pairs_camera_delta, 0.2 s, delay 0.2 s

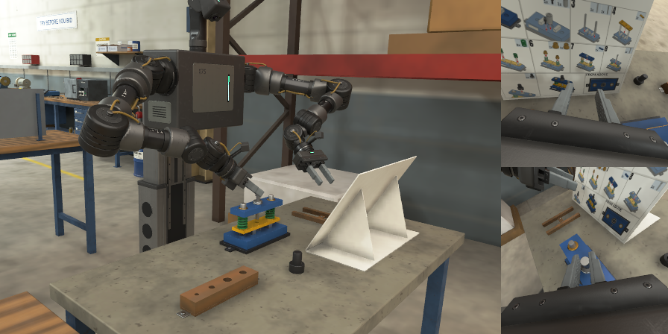R 22 75 1330, 70 55 45, 41 20 -89, 17. L 248 44 1433, 44 72 -54, -83 9 -55, 42. Camera 506, 4 -98 -21

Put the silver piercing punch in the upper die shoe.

R: position x=+0 y=+11 z=+2 grip=-9 | L: position x=+0 y=+0 z=+0
